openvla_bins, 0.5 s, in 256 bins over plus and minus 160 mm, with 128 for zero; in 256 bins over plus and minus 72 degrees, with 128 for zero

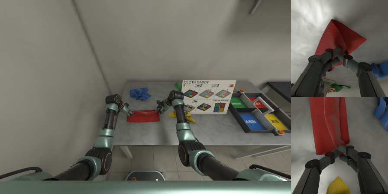R 114 109 806, -35 49 80, 2 -85 53, 0, tips 0 -9 146, 12 5 147, -12 6 146. L -116 131 792, 36 48 80, -50 -63 60, 0, tips 0 5 145, 12 -5 148, -12 -6 146. Base. Head 0 49. Camera 1551, 0 -66 -75

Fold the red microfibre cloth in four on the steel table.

127 137 151 131 131 127 0 128 128 128 128 128 128 128 128 128 128 140 144 129 126 122 0 128 128 128 128 128 128 128 128 128 128 128 128 128 128
